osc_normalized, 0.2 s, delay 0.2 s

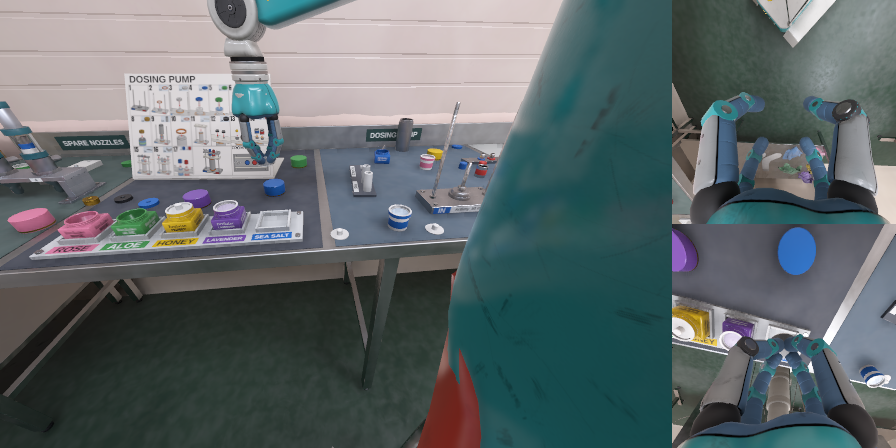R 509 -356 130, 1 0 -100, -97 -22 0, 7, tips 0 -9 121, 9 0 123, 0 11 123, -11 0 123. L 334 218 137, 1 0 -100, -100 1 -1, 59, tips 0 36 123, 36 0 123, 0 -36 123, -36 0 123. Base. Head -54 34. Camera 128 -72 274, 48 -67 -57, -81 -58 0

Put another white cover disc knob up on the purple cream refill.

[0.035, 0.214, -0.103, 0.000, 0.000, 0.000, 0.99, 0.000, 0.000, 0.000, 0.000, 0.000, 0.000, 0.000, 0.000, 0.000, 0.000, 0.000, 0.000, 0.000, 0.000, 0.000, 0.000, 0.000, 0.000, 0.05, 0.000, 0.000, 0.000, 0.000, 0.000, 0.000, 0.000, 0.000, 0.000, 0.000, 0.000, 0.000, 0.000, 0.000, 0.000, 0.000, 0.000]
